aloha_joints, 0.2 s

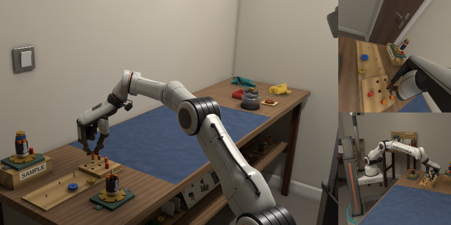R joints 62 48 48 14 84 -101, 534 -584 76, 4 0 -100, 99 10 4, 0, tips 21 52 176, 23 80 179, 9 62 98, -14 57 87, -30 56 79. Torso joints 337. Base. Camera 380 789 703, -9 -94 -33, -100 8 3
[1.077, 0.834, 0.840, 0.242, 1.472, -1.758, 0.00, 0.021, 0.052, 0.176, 0.023, 0.080, 0.179, 0.009, 0.062, 0.098, -0.014, 0.057, 0.087, -0.030, 0.056, 0.079, 0.337, 0.000, 0.000, 0.000]

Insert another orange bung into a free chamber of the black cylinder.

[1.074, 0.747, 0.910, 0.213, 1.554, -1.838, 0.00, 0.022, 0.056, 0.176, 0.024, 0.076, 0.177, 0.009, 0.062, 0.098, -0.014, 0.057, 0.087, -0.029, 0.056, 0.078, 0.337, 0.000, 0.000, 0.000]
